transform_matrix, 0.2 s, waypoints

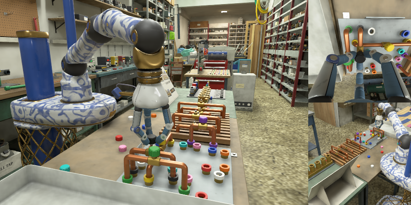R 564 -365 112, -1 7 -100, 49 87 5, 20, tips 0 -17 146, 17 9 146, -15 9 146. Base. Camera 734 -857 338, -30 92 -24, 95 31 -1
matrix: -0.869 0.495 -0.005 0.564 0.493 0.867 0.065 -0.365 0.037 0.054 -0.998 0.112; gripper: 0.020; thumb: 0.000 -0.017 0.146; index: 0.017 0.009 0.146; middle: -0.015 0.009 0.146
base: 0.000 0.000 0.000

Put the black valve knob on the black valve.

matrix: -0.869 0.495 -0.004 0.563 0.493 0.867 0.064 -0.365 0.035 0.054 -0.998 0.104; gripper: 0.006; thumb: 0.000 -0.003 0.139; index: -0.001 -0.002 0.135; middle: 0.002 -0.001 0.136
